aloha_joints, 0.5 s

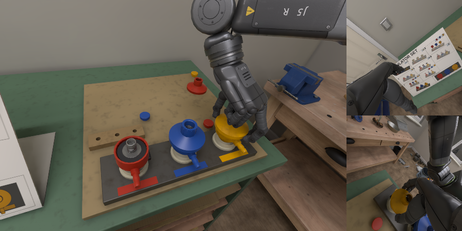R joints 154 41 -129 103 -39 115 29, 385 -273 95, 1 -1 -100, -94 -35 -1, 69, tips 12 4 124, 25 88 126, 7 89 125, -10 43 56, -22 42 51. L joints 36 122 31 93 122 -99 19, 329 401 333, 0 0 -100, -100 0 0, 96, tips 15 12 123, 21 -106 124, 4 -106 125, -13 -107 122, -28 -104 102. Torso joints 130. Base. Head -22 30. Camera 203 -33 345, 66 -32 -68, -36 -93 9
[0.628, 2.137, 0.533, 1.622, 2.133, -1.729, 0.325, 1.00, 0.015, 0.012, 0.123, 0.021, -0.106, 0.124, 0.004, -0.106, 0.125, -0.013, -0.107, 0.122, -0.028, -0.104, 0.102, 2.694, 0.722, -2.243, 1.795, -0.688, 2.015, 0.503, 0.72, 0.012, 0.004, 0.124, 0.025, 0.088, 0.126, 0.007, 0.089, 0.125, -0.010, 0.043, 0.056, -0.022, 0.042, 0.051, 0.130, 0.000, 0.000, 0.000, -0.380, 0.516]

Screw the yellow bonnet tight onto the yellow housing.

[0.628, 2.136, 0.532, 1.623, 2.132, -1.728, 0.326, 1.00, 0.015, 0.012, 0.123, 0.021, -0.106, 0.124, 0.004, -0.106, 0.125, -0.013, -0.107, 0.122, -0.028, -0.104, 0.102, 2.698, 0.719, -2.248, 1.796, -0.687, 2.013, 0.496, 0.88, 0.013, -0.003, 0.124, 0.024, 0.097, 0.126, 0.007, 0.097, 0.125, -0.010, 0.041, 0.059, -0.022, 0.041, 0.053, 0.130, 0.000, 0.000, 0.000, -0.377, 0.516]
